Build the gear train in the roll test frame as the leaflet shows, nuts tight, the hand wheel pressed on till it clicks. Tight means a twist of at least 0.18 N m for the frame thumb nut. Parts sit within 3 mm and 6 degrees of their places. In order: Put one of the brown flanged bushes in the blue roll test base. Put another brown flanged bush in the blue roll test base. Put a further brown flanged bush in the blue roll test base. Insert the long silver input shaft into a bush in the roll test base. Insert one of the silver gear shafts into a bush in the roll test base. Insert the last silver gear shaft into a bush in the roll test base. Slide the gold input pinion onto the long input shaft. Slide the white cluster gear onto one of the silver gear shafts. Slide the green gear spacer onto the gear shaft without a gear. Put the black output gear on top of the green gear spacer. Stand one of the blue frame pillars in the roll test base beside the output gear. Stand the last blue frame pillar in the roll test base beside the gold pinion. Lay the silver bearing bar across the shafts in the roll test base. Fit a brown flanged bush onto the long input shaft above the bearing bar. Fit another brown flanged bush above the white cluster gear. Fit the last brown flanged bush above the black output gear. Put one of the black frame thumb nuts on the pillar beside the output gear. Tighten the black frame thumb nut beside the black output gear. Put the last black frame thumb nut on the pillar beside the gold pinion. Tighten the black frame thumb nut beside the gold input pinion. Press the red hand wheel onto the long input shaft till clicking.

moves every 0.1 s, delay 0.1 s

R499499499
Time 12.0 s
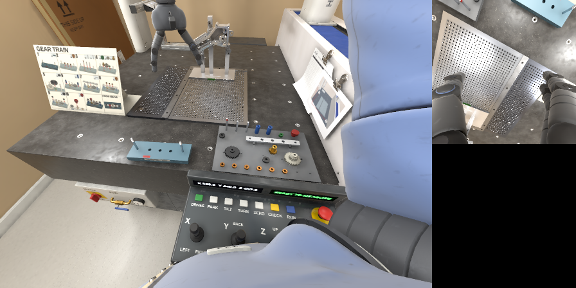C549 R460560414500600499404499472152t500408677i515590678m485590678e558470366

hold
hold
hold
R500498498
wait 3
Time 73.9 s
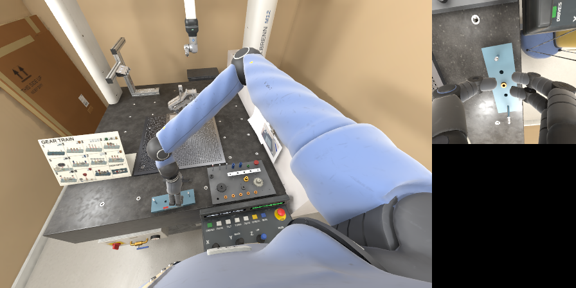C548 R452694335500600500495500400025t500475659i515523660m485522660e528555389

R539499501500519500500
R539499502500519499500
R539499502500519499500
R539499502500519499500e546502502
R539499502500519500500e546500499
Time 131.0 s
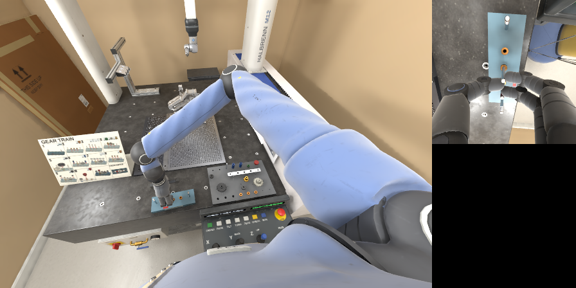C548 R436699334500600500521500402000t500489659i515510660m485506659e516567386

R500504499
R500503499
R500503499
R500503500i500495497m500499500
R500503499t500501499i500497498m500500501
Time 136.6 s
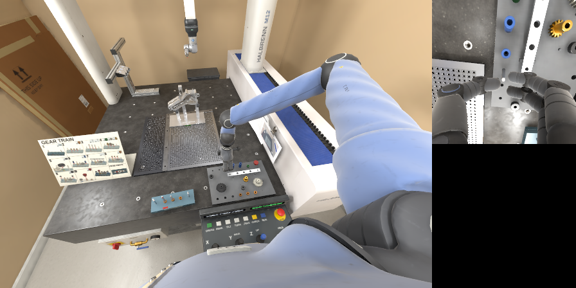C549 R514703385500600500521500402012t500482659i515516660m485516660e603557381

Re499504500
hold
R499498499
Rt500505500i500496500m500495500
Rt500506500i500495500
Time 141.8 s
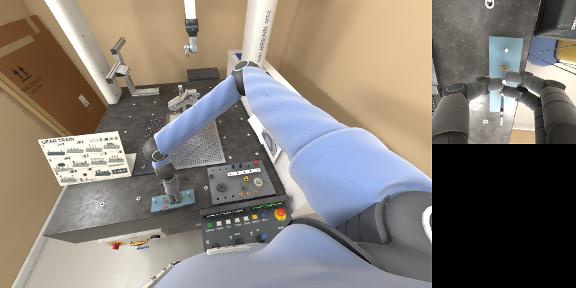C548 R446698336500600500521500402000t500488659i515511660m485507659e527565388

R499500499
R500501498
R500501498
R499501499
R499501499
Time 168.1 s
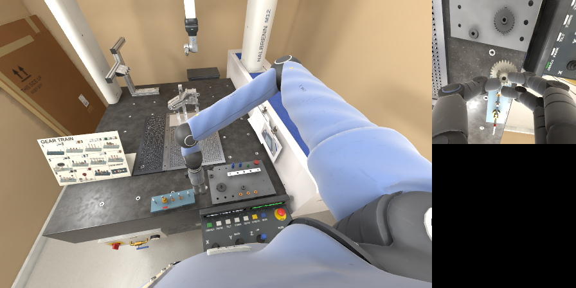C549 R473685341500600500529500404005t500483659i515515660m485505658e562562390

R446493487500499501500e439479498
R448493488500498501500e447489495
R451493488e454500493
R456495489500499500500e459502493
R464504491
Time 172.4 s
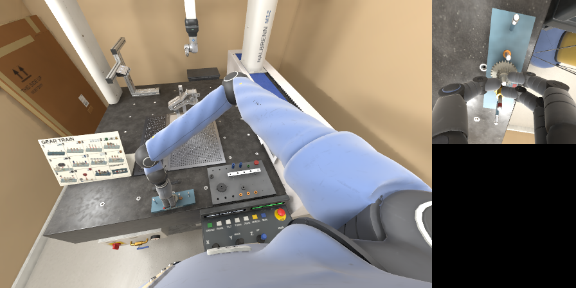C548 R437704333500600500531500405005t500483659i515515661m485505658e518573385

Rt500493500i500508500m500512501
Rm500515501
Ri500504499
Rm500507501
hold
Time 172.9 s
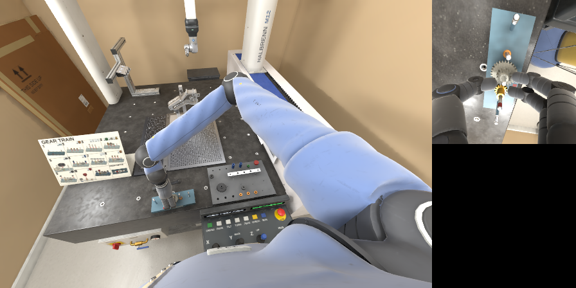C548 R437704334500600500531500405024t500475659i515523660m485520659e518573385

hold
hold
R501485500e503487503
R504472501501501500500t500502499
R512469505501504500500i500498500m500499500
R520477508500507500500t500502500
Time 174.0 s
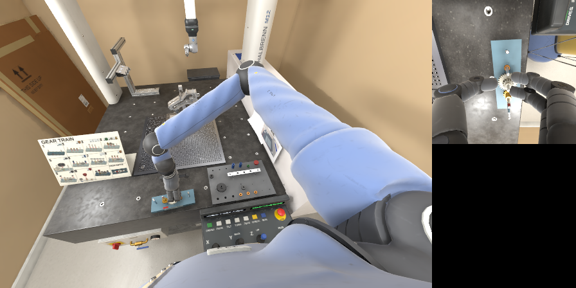C548 R448693340500600500507500400022t500477659i515521660m485521660e533565389

R531501514500519499500
R531501515500519499500
R531501515500519499500
R530501515500519499500
R530502515500519499500
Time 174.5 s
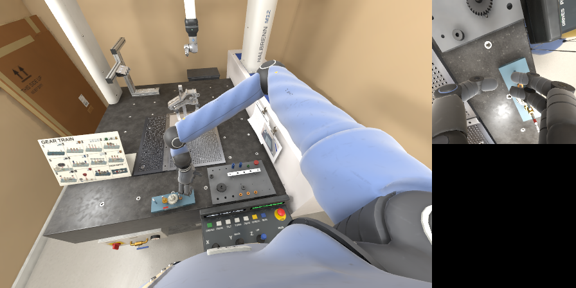C549 R465694348501600499472500404022t500477659i515521660m485521660e552565390

R530502515500519499500
R531501515500519499500e540498497
R531501515500519499500
R530501515501519499500
R530501514501519499500
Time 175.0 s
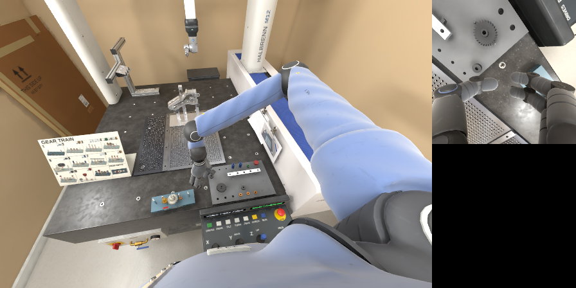C549 R482695356502600498440500420022t500477659i515521660m485521660e572566389

R530501514500519499500
R531501514500519499500e537497492
R531501515500519499500
R530500515501518499500
R530501515501519499500
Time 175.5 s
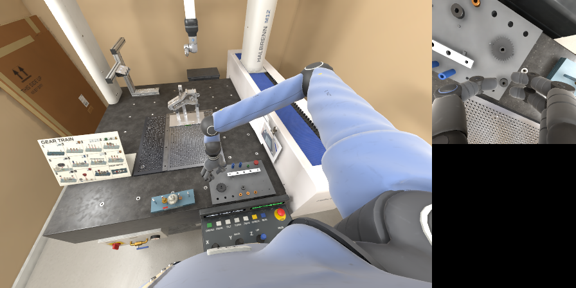C549 R499696365503600498416501446022t500477659i515521660m485521660e591565385

R530501515501519499500
R531501515500519499500
R531501515500519499500e531498487
R530501515501519499500e530497487
R530501515501519499500e529499486
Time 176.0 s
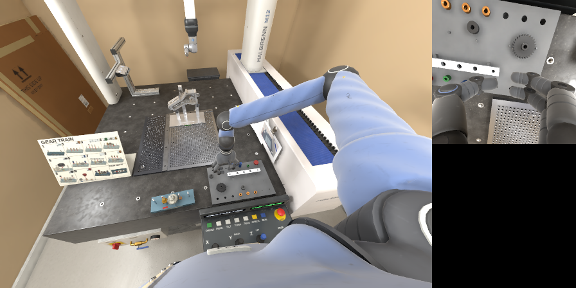C549 R515697373504600497402503479022t500477659i515521660m485521660e608565378

R531501515501519499500e530499485
R530501515501519499500
R530500515501519499500
R530501515500518499500
R531501515501519498500
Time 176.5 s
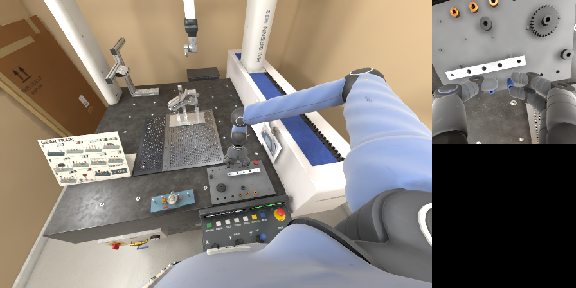C549 R532699382504600497401505515022t500477659i515521660m485521660e623565371

R530501515501519498500e521498487
R528500514501519499500e520497487
R520500511501518499500
R513502506501515499500
R512509505501509499500
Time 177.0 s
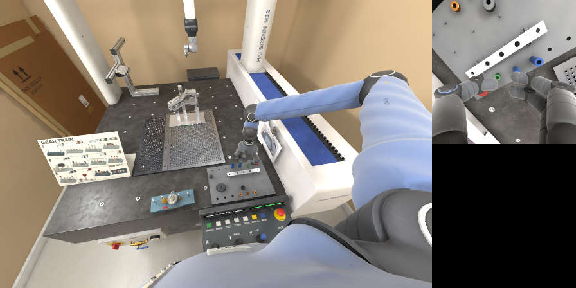C549 R547700389505600496412506548022t500477659i515521660m485521660e633564364

R514516507501504499500
R511519504
R505516501500500500500
R500509499
hold
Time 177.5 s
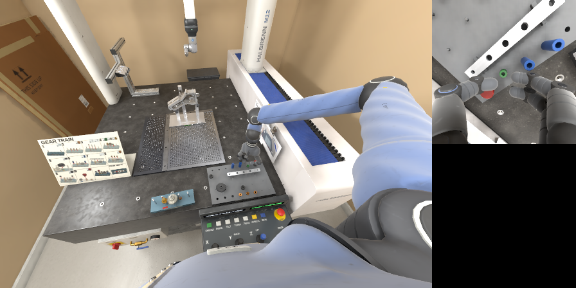C549 R553708392506600496417507555022t500477659i515521660m485521660e634568363

hold
hold
hold
hold
hold
R501503498500501500500
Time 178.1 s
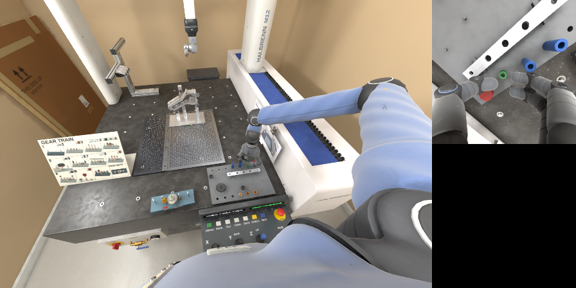C549 R553709392506600496417507555022t500477659i515521660m485521660e634568363

R503507497500502500500
R502509497e499504500
R500508499e498503501
R499504499e498502501
hold
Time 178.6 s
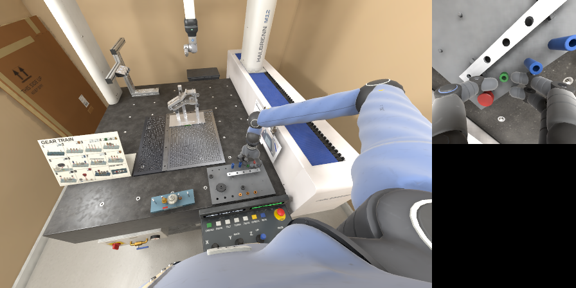C549 R554713392506600496418507557022t500477659i515521660m485521660e634570363

hold
Rt500503500i500496500m500496500
Rt500504500m500495500
Rt500504500i500496500m500495500
Rt500504500i500496500m500495500
Rt500503500i500496500m500495500
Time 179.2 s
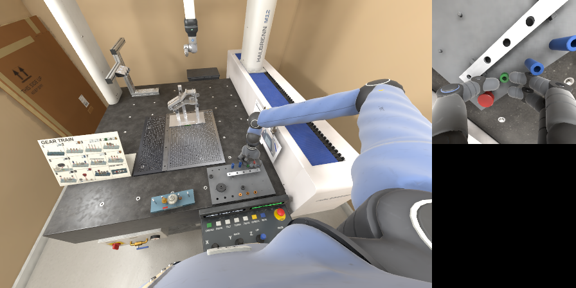C549 R554713392506600496418507556015t500481659i515518660m485517660e634570363

Rt500504500i500496501m500495500
Rt500501500i500496501m500495500
Rt500499499i500501500m500495500
Ri500501499m500495500
Rt500503498i500498498m500500499
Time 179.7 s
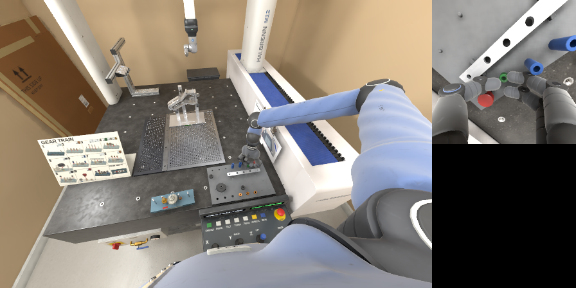C549 R554713392506600496418507556008t500482659i515515661m485510660e634570363

Ri500497499
hold
Ri500496499
Rt500503499
hold
R499497499
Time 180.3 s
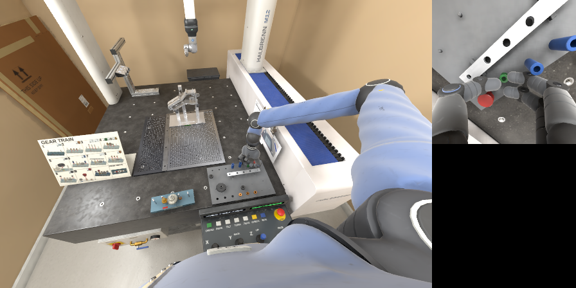C549 R554713392506600496418507556007t500483659i515515660m485510659e634570363

R499485498502500502500m500499500
R498473497503500503500
R492468493503497504500
R484471489502493504500
R480481488501488502500t500504498i500495498
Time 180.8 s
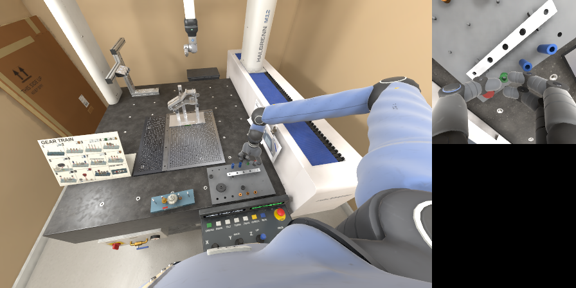C548 R551703390501600500416501554006t500483659i515515661m485509659e639566359

R478490489500484500500e489497509
R475495487500482500500e484498512
R472496485500482500500e483499513
R471495483500482500500e479501514
R470494482499481500500
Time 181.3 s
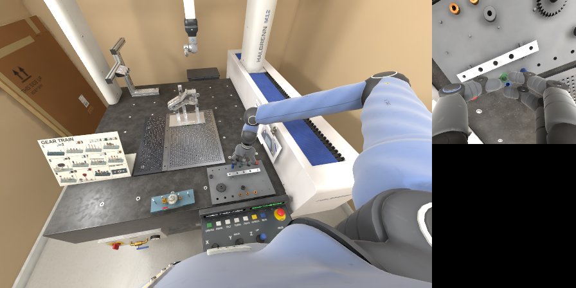C549 R539699384500600501404500526006t500484659i515516661m485509659e634564364

R471494483500482500500
R471495483500482500500
R471495483500482500500
R470495484500481500500e473498515
R470494484500481500500e471497515
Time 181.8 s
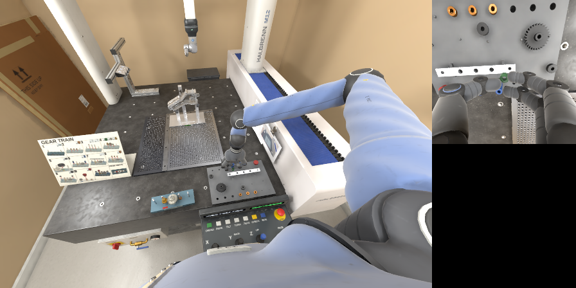C549 R523697375500600500400500492006t500484659i515516661m485509659e621565372

R470494483500482500500
R471495483500482500500
R471495483500482500500
R471495483500482500500
R471495483500482499500
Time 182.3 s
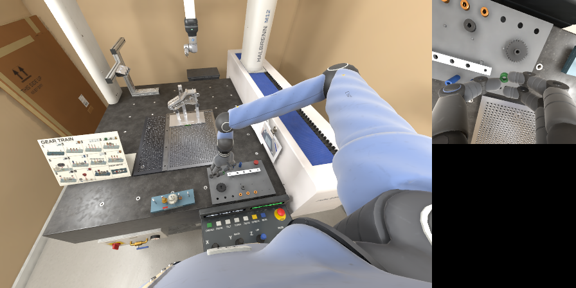C549 R508694367499600500409500459006t500484659i515516661m485509659e606564380

R471495483500481499500e468497512
R470495483500481500500
R470495484500482500500
R470494483500482500500
R471494484500482500500
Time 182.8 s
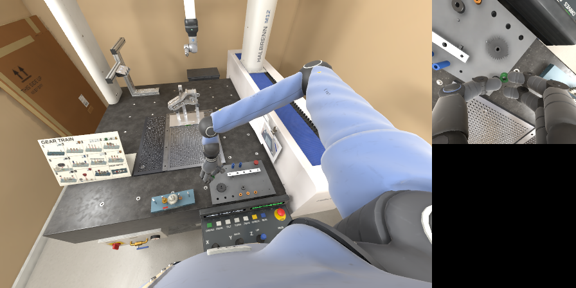C549 R492692359500600500428500430006t500484659i515516661m485509659e587564386

R471495484500482500500e469497507
R471495483500482500500
R471495483500482500500
R471495483500481500500
R471495483500481500500
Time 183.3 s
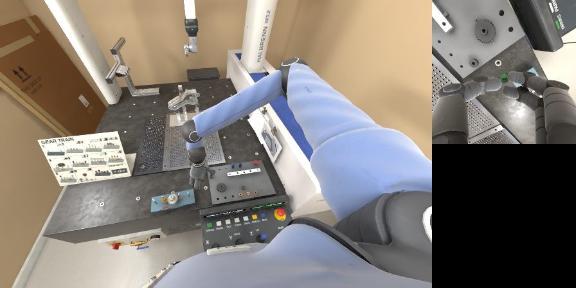C549 R477690351500600500456500410006t500484659i515516661m485509659e569563390

R470495483500482500500
R470495483500482500500e464496501
R471495483500482500500
R471495483500482500500
R472495484500482500500
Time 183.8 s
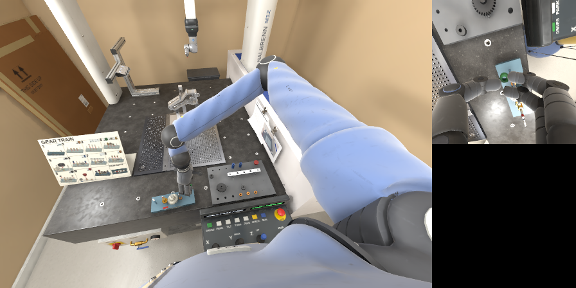C549 R462688343500600500489500401006t500484659i515516661m485509659e549562391

R473495485500482500500
R480497489501483501500
R487500492501484501500
R487507492500490500500
R484514490e480510496
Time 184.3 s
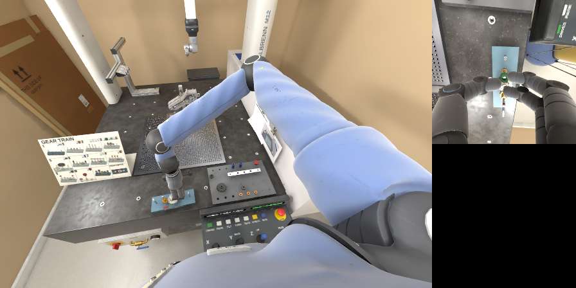C548 R451687337500600501520501402006t500484659i515516661m485509659e535561390

R488517493500499500500
R494515496
R499509499t500503499i500494497
hold
hold
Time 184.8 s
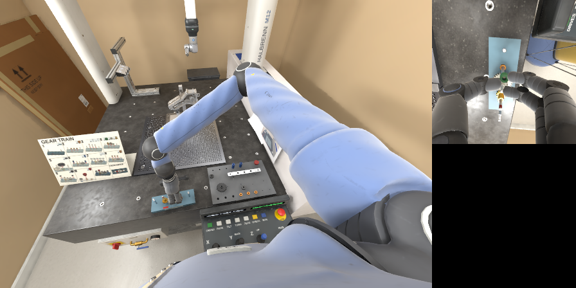C549 R447695335500600500522500402006t500484659i515515661m485509659e529566388

hold
hold
hold
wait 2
R500500499502500500500
R500501500506500501500
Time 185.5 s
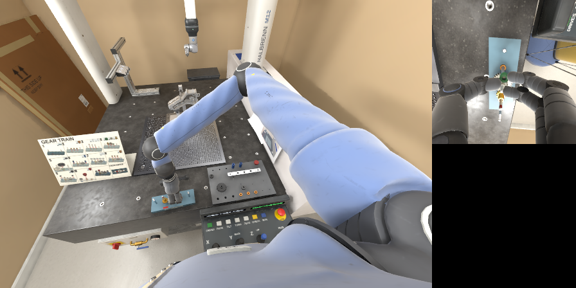C548 R447694335500600500522500402006t500483659i515515661m485509659e529566388

R499501500506500501500
R498501499
R499501499501500500500
R500501499
R500501499
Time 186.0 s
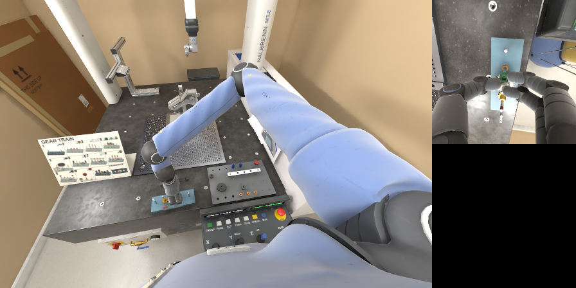C548 R447695336499600506522506403006t500483659i515515661m485509659e526566388

hold
R499500498
R499500498
hold
R499500499
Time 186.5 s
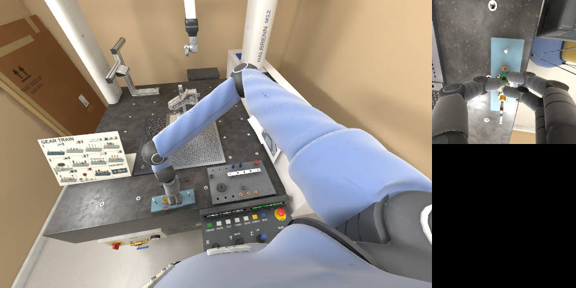C548 R447696336499600507522507403006t500483659i515515661m485509659e526567388

R500501499
R500502499
R499502499
hold
hold
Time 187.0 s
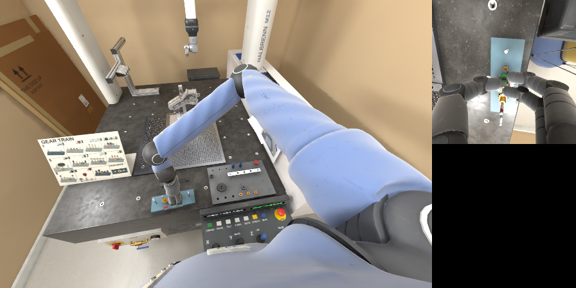C548 R447697336499600507522507403006t500483659i515515661m485509659e526567388

R500499498
hold
hold
R499506499
R499512499
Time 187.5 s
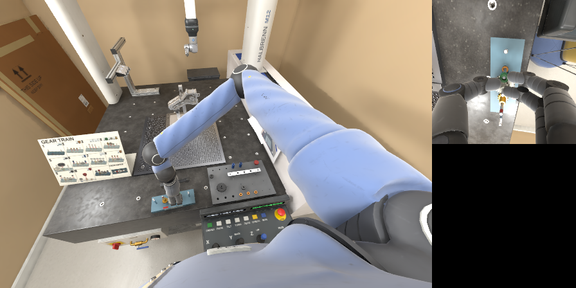C548 R447697336499600507522507403006t500483659i515515661m485509659e526568388

R499517499
R499517499
R499516499
R499512499t500503499i500496498
R500506499t500501499i500499499
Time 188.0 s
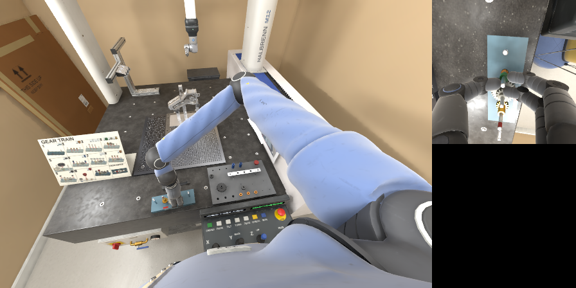C548 R447706336499600506522506403006t500483659i515515661m485508658e526574387

Rt500499500i500501500m500503503
R499503500t500497500i500502500m500505504
Rt500496500i500504500m500507504
Rt500495500i500505500m500509505
Rt500494500i500506500m500515506
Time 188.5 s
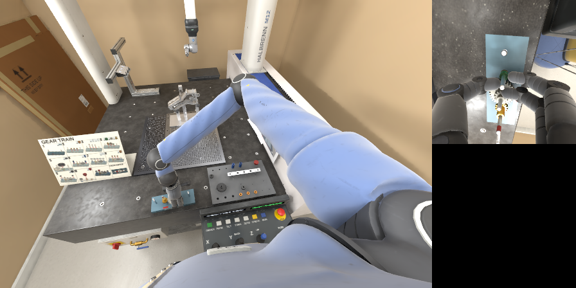C548 R447707336498600506522507403009t500481660i515517661m485507654e526575387

Rm500518507
Rt500498499i500502499m500521507
Rm500521508
Rm500519508
Rm500509505
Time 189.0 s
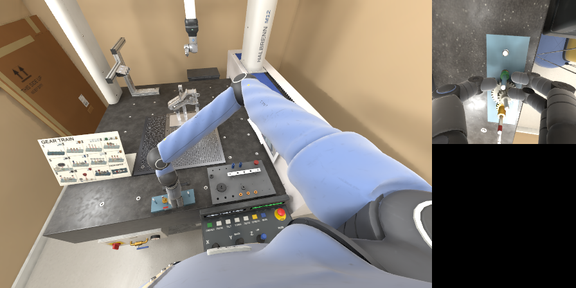C548 R447707336498600506522506403024t500476659i515522660m485522658e527575387

Rm500495500
Rm500491498
Rm500491498
hold
Rm500498499
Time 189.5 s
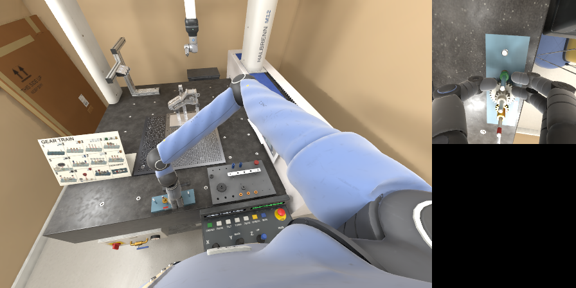C548 R447708336499600506522507403025t500476658i515522660m485524661e526576387

R500497499
R501485500499500500500e506488503
R504472501497500499500i500501500m500501500e513480506
R518466504496500499500e528476508
R533469507495500499500e543475509
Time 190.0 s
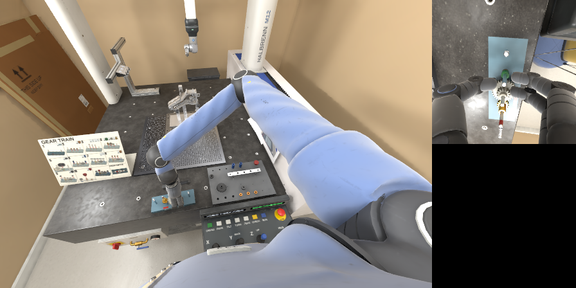C548 R448702337499600505522505402024t500476659i515522660m485523660e528571388

R545481512
R552496513
R554503514
R554504514
R553504513e561495496
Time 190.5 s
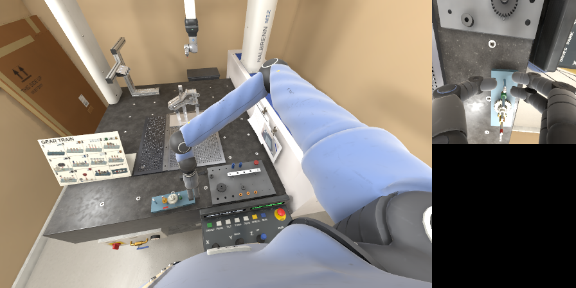C549 R471695343499600500522501402025t500476659i515523660m485523660e555564391

R553505513500499499500
R551504513
R547506512
R536512509
R525519506e528509491
